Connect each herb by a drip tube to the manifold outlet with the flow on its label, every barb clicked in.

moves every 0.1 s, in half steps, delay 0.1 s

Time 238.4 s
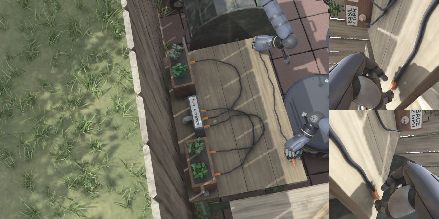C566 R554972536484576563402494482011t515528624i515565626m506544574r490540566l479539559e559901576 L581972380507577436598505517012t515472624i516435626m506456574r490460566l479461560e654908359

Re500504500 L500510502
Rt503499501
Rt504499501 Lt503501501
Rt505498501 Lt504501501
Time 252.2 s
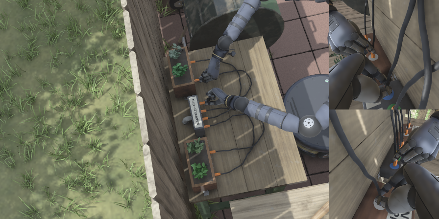C566 R479964487419556486520503402000t517538624i516554626m506544569r490541561l478540555e560912574 L484964455418556488512495401000t515462625i516447626m507456568r490459560l479460555e590915398

R508502501t498496500i499505499m500500505l500500502e505500516 L471500486477514510500
Rt498494499i499509499m500500505e503504508 L475498492481510508500m500500501
R500502500t498494500i499510498r500500502l500500502 L478494494489504507500t501488496i502510496
Rt499496500i499507499 L479492490496502506500t500487496i502512496
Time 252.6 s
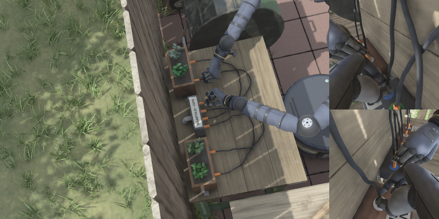C566 R481963487418556486519503402005t515532624i516560625m506544574r490541563l478540557e560912576 L483965454414550487503481402000t516462625i517447626m507456569r490459561l479460555e589914399

Rt500499500i500503500r500500502 Lt500485495i502512495m500500499r500499499
Ri500500501l500500501 L479490492t500484495i502513495m500500498l500499499
Rr500499501 Lt500483494i502515494
Rr500499501l501499501 L480492494t500483494i502517493m500500498r500500499l500499499
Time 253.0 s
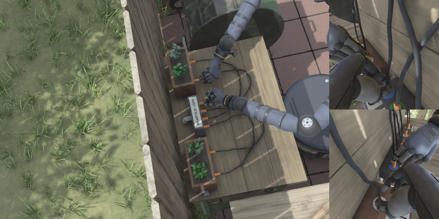C566 R481964487418556486519503402008t515531624i515563625m506544574r490541565l478540559e560912576 L483965454414550488503481402000t516460625i517446626m507456567r490458560l478459554e590914399

Rl501499501 Lt500482494i502519493r500500498l500500499
hold
Lt500480492i502521491m500499498r499499498l500500498
hold
Lt497487495i495514494
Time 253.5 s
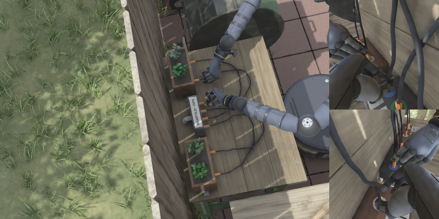C566 R481963487418556486519503402007t515531624i516563626m506544574r490540566l479539559e561912576 L483964454414550488503481402000t519459625i522446627m507456565r490458558l478459553e590914399

Lt499487495i499516494l501500500
Lt500485495i501518493m500500501r500500501
R494506501 Lt500484494i501519492
R492508501 Lt499483494i499520492
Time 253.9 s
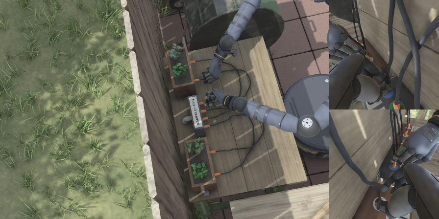C566 R481964487418556486519503402007t515531624i516563626m506544574r490540566l479539559e560912576 L483964453414549488503481402000t519459625i523446627m507455565r490458558l478459552e590914399

Lt497486495i495515494
Lt496492497i492507497l500500501
Lm500501502r500501501l500500502
L484494499m500501503r500501502
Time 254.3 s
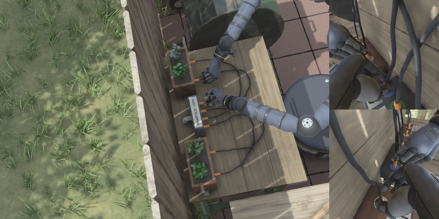C566 R480964487418556486519503402007t515531624i516563626m506544574r490540566l479539559e560912576 L483965453414550487503481402000t516459624i520447626m507455565r490458558l478459553e590915399

Lr500501502l501501502
Li501510497
Rt500493500i499507500 L488488499t501492497i501508497m500500501r500500501
R502502500t500488500i499512500 L500492500t500502500i499498500m500500503r500500502l500500502e501484492
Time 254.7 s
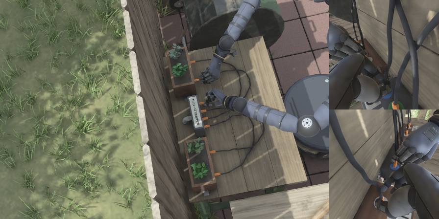C566 R480964487418556486519503402007t515531624i516563626m506544574r490540566l479539559e560912576 L483965453414550488503480402000t515460625i517448626m507456568r490459560l479460555e590915399

R506498502t500489500 L510490501t500515500i498484500m500500505r500501503l500501504e501476486
R506484502 L510478501t499521500i497478500m500500505r500502504e501480488
R508464503i500502500 L512462501i498479499r500501503l500500502
R514444505 L516446497i499489499r500500502l501500501
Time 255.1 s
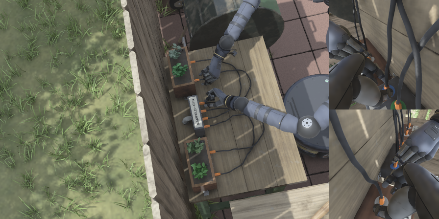C566 R480963488418556486519503402025t515520624i515574626m506544574r490540566l479539559e561912578 L484963453413548487504481402011t515472625i516435626m507456573r490460564l478461558e590911397

R515432509 L519436493i500497500
R517430513 L521430494
R519430516 L523430492
R523432518 L525430490
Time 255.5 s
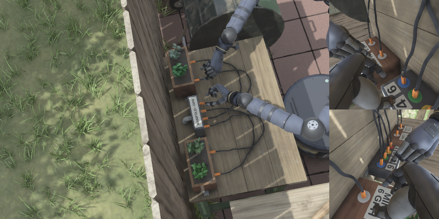C566 R484948490418556486519503402026t515519624i515575626m506544574r490540566l479539559e562904585 L488948452413548487504481402026t514481624i515425626m507456574r490460566l479461559e594902390

R521436518e510466527 L525438490
R517452515e508472521 L521452492
R511470511e505480512 L515468493
R503486506 L506486497
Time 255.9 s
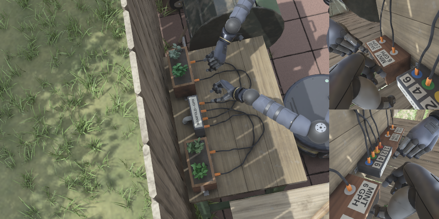C566 R488936493418556486519503402026t515519624i515575626m506544574r490540566l479539559e564899589 L493936450413548487504481402026t514482624i515425626m507456574r490460566l479461559e597897386

hold
hold
hold
hold
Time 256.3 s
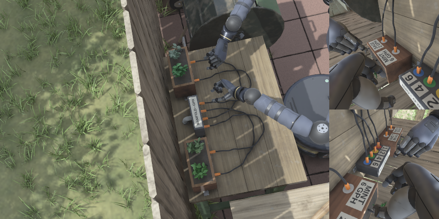C566 R488934494418556486519503402026t515519624i515575626m506544574r490540566l479539559e565898590 L494934450413549487504481402026t514482624i515425626m507456574r490460566l479461559e597896385

hold
R502498498
R504498498
hold
R502498500
hold
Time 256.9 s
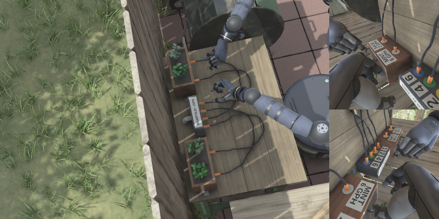C566 R489934494418556486519503402026t515519624i515575626m506544574r490540566l479539559e565898590 L494935450413549487504481402026t514482624i515425626m507456574r490460566l479461559e597896385

hold
hold
hold
hold
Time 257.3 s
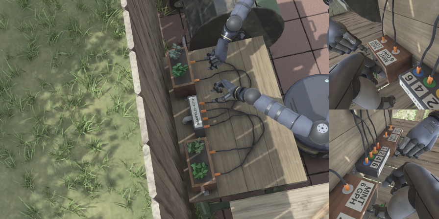C566 R489934494418556486519503402026t515519624i515575626m506544574r490540566l479539559e565898590 L494935450413549487504481402026t514482624i515425626m507456574r490460566l479461559e597896385

hold
hold
hold
hold
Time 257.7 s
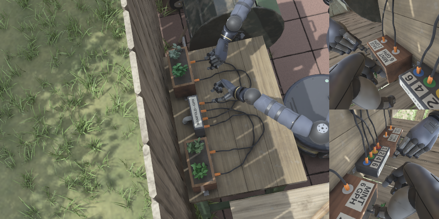C566 R489934494418556486519503402026t515519624i515575626m506544574r490540566l479539559e565898590 L494935450413549487504481402026t514482624i515425626m507456574r490460566l479461559e597896385

done
